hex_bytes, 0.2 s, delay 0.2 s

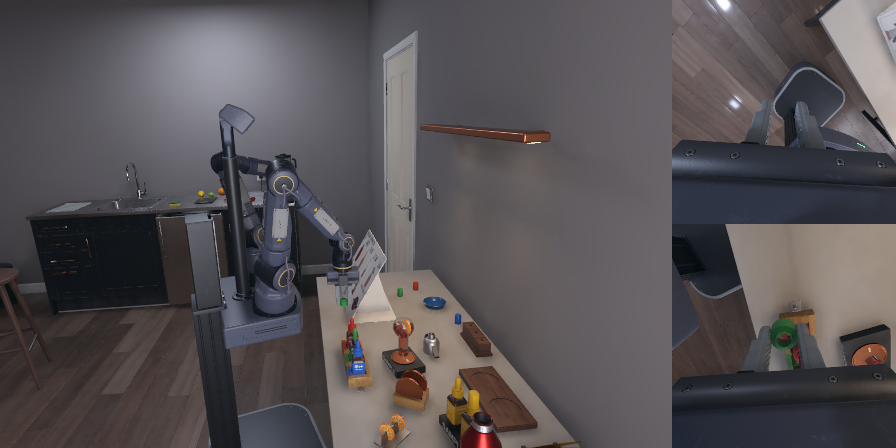R 3 639 1328, 0 100 1, 100 0 3, 27. L -271 479 1938, 1 100 0, 77 -1 -64, 25. Base. Camera 808, -1 26 97, 100 4 0

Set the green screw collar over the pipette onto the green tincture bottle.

5B27EF7D98087FD5B1FF2800800800800800800C5C800800800
